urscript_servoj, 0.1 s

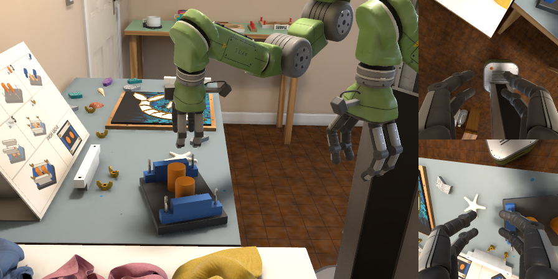R joints -10 -1 53 59 89 165 38, 504 -183 106, -9 -26 -96, 33 90 -28, 39, tips 18 -28 147, 18 27 147, -18 27 146, -18 -28 146. L joints -5 -57 89 85 106 164 -159, 347 174 156, 0 0 -100, 0 -100 0, 51, tips 18 34 147, 18 -34 147, -18 -34 147, -18 34 147. Torso joints 745. Base. Camera 951 615 500, -49 -77 -40, -85 53 3
servoj([-0.1794, -0.0097, 0.9292, 1.0277, 1.5462, 2.8800, 0.6637]) # right
rq_move(177) # right
set_thumb([0.018, -0.028, 0.147]) # right
set_index([0.018, 0.027, 0.147]) # right
set_middle([-0.018, 0.027, 0.146]) # right
set_ring([-0.018, -0.028, 0.146]) # right
servoj([-0.0890, -0.9865, 1.5577, 1.4886, 1.8467, 2.8623, -2.7776]) # left
rq_move(151) # left
set_thumb([0.018, 0.034, 0.147]) # left
set_index([0.018, -0.034, 0.147]) # left
set_middle([-0.018, -0.034, 0.147]) # left
set_ring([-0.018, 0.034, 0.147]) # left
set_torso([0.745])
set_base([0.000, 0.000, 0.0000])

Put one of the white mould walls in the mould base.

servoj([-0.0479, -0.1740, 1.0567, 1.0710, 1.5250, 2.8669, 0.5761]) # right
rq_move(178) # right
servoj([-0.0907, -0.9855, 1.5568, 1.4889, 1.8456, 2.8616, -2.7762]) # left
rq_move(150) # left
